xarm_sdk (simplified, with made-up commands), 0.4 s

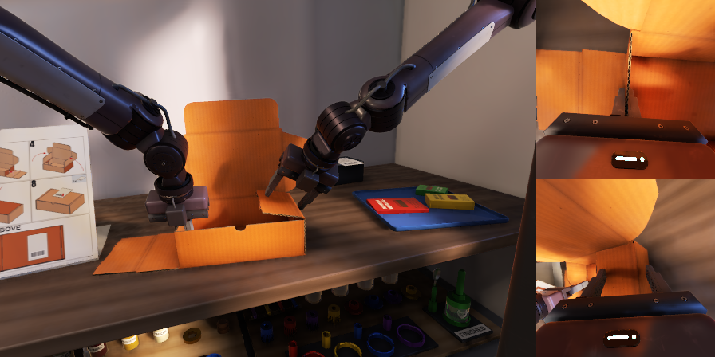R 437 -42 88, 60 28 -75, -19 -86 -47, 71. L 468 175 17, 30 -7 -95, -21 -98 0, 3. Base. Camera -129 178 293, 92 -29 -26, -32 -95 -5
right.set_servo_cartesian([436.7, -42.3, 87.9, -147.9, -27.8, -28.8])
right.set_gripper_position(545)
left.set_servo_cartesian([467.7, 174.9, 17.3, 180.0, -18.1, -12.4])
left.set_gripper_position(20)
base.move(0.0, 0.0, 0.0)

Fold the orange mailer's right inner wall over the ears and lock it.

right.set_servo_cartesian([439.6, -36.9, 75.0, -165.5, -31.1, -20.0])
right.set_gripper_position(358)
left.set_servo_cartesian([466.4, 175.1, 7.6, 179.9, -18.0, -12.6])
left.set_gripper_position(1)
base.move(0.2, -0.1, 0.0)
